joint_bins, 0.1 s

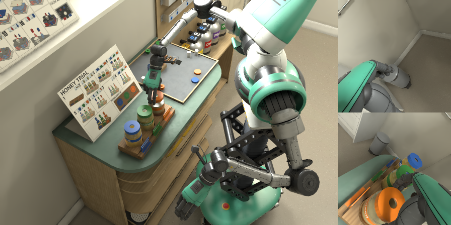R joints 95 56 -108 104 106 -40 -32, 466 -131 947, 1 -1 -100, 34 94 -1, 80, tips 15 -1 124, 24 94 125, 6 94 125, -10 40 66, -22 39 60. L joints -24 41 34 133 29 -87 38, 351 454 971, 0 1 -100, -82 -57 0, 96, tips 15 12 123, 21 -106 124, 4 -106 125, -12 -107 122, -28 -104 102. Torso joints 318. Base. Camera 448 1001 2083, -3 -67 -74, -100 5 -1

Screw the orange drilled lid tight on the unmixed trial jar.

121 118 138 110 145 102 85 214 128 128 128 128 128 128 128 128 128 128 128 128 128 128 128 128 128 128 128 128 128 128 255 128 128 128 128 128 128 128 128 128 128 128 128 128 128 128 128 128 128 128
